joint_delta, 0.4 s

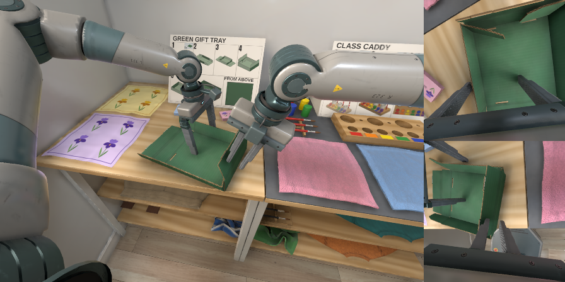R joints 103 17 -87 117 -81 75 -73, 457 76 87, 3 28 -96, -10 -96 -28, 27. L joints 119 43 -125 110 -72 63 139, 580 222 20, 4 -14 -99, -99 14 -6, 127. Torso joints 498. Base. Head 20 42. Camera 132 29 450, 70 25 -67, 34 -94 0

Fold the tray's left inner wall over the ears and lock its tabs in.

R514451481456520540497511 L496509491520466471522501 T499 B500500500 E500500
